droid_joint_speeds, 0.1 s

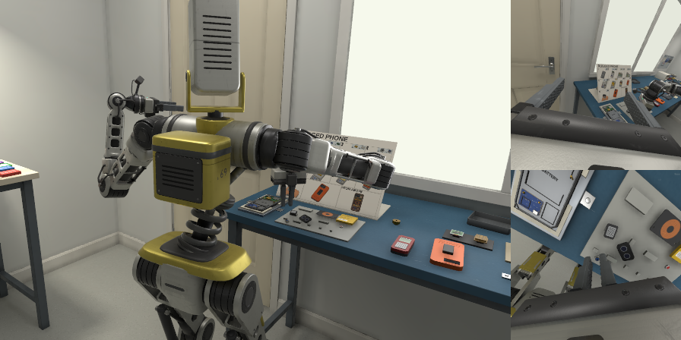R joints 69 41 -76 130 -105 99 48, 322 -115 70, 5 2 -100, 61 -79 1, 15. L joints 7 41 63 130 -70 87 -13, 318 342 361, 77 -64 -7, -64 -77 -1, 110. Torso joints 408. Base. Camera -806 -523 500, 87 41 -26, 44 -90 4

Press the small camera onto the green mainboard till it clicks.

[-0.20, 0.13, -0.15, 0.07, -0.24, -0.15, -0.14, 0.86, 0.00, 0.00, 0.00, 0.00, 0.00, 0.00, 0.00, 0.00, -0.001, 0.000, 0.000, 0.00]
